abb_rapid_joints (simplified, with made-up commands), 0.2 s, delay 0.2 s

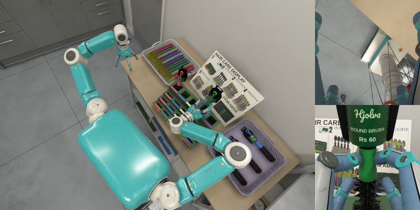R joints 109 43 -90 130 18 -114 -114, 508 -114 257, 99 -15 2, -9 -70 -71, 39, tips 0 -17 122, 18 0 122, 0 35 122, -35 0 123. L joints 78 96 -48 101 -71 108 12, 401 457 201, 0 -1 -100, 96 -30 1, 126, tips 0 73 123, 73 0 123, 0 -73 123, -73 0 123. Torso joints 324. Base. Camera 23 -188 981, 34 31 -89, 72 -69 4
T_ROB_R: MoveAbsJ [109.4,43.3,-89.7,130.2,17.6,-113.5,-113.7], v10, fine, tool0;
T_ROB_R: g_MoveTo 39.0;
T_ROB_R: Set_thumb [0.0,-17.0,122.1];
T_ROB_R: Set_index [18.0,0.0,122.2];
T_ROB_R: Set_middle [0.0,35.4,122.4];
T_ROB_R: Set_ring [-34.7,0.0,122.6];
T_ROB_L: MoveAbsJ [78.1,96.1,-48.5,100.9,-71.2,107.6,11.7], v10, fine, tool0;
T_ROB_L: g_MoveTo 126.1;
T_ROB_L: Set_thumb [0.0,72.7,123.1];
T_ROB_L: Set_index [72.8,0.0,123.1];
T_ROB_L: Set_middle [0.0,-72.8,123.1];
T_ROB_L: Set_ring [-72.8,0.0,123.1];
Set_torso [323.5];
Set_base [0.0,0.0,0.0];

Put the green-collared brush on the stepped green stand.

T_ROB_R: MoveAbsJ [108.7,42.8,-90.6,130.2,16.6,-113.8,-113.2], v20, fine, tool0;
T_ROB_R: g_MoveTo 23.9;
T_ROB_R: Set_thumb [0.0,-7.6,117.7];
T_ROB_R: Set_index [3.1,1.0,115.1];
T_ROB_R: Set_middle [1.0,15.8,115.7];
T_ROB_R: Set_ring [-15.7,1.0,116.6];
Set_base [-0.1,0.0,0.0];
